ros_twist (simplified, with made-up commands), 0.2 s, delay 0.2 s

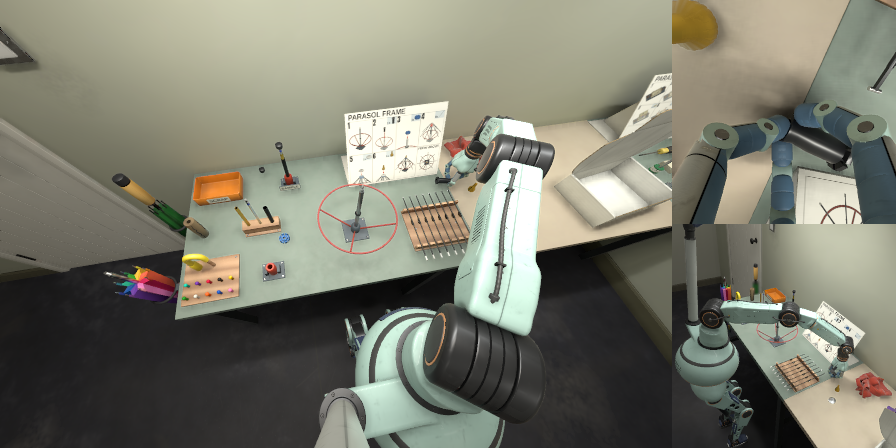R 537 -387 20, 0 5 -100, 19 98 5, 11, tips 0 -3 144, 18 8 146, -16 7 146. Base. Camera 35 199 774, 45 -8 -89, -18 -98 0

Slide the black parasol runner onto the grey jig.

twist: {linear: {x: 0.000, y: 0.000, z: 0.000}, angular: {x: 0.00, y: 0.00, z: 0.00}}
gripper: {position: 0.000}
thumb: {thumb_x: 0.000, thumb_y: -0.006, thumb_z: 0.004}
index: {index_x: 0.040, index_y: 0.006, index_z: 0.015}
middle: {middle_x: -0.039, middle_y: 0.006, middle_z: 0.018}
cmd_vel: {linear: {x: 0.000, y: 0.000}, angular: {z: 0.00}}
